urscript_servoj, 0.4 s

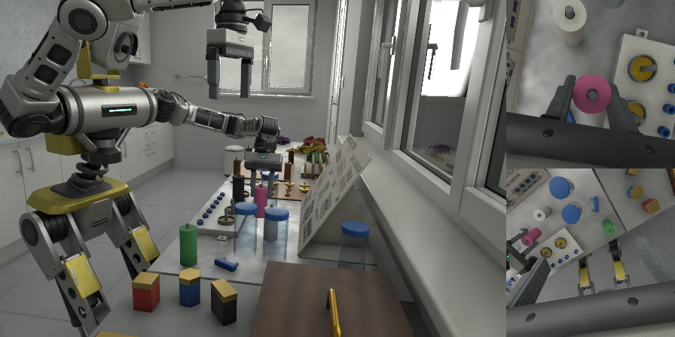R joints 136 -2 -127 48 -33 100 -141, 491 -29 400, 0 0 -100, 0 -100 0, 110. L joints 56 59 -56 107 87 -76 -29, 450 210 103, 15 -40 -91, -94 -34 0, 38. Torso joints 325. Base. Camera 895 -660 420, -47 85 -24, 87 49 3
servoj([2.3756, -0.0337, -2.2083, 0.8315, -0.5817, 1.7371, -2.4668]) # right
rq_move(0) # right
servoj([0.9830, 1.0335, -0.9850, 1.8743, 1.5156, -1.3291, -0.4987]) # left
rq_move(166) # left
set_torso([0.325])
set_base([0.000, 0.000, 0.0000])

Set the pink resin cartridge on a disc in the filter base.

servoj([1.0141, 1.2082, -0.8909, 2.1549, 1.6422, -1.3895, -0.3486]) # left
rq_move(190) # left
set_base([0.000, 0.000, 0.0001])
